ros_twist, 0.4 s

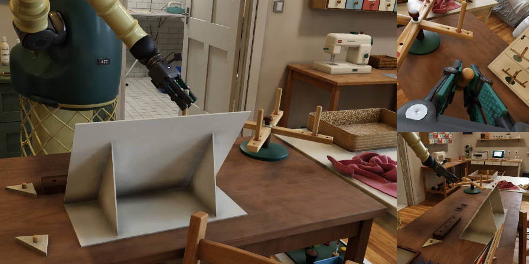R 731 -50 185, 74 22 -64, 29 -96 1, 15. Camera 1692 -1020 567, -64 69 -33, 71 70 8

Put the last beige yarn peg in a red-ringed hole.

twist: {linear: {x: 0.009, y: 0.205, z: 0.020}, angular: {x: 0.00, y: 0.00, z: 0.37}}
gripper: {position: 0.000}
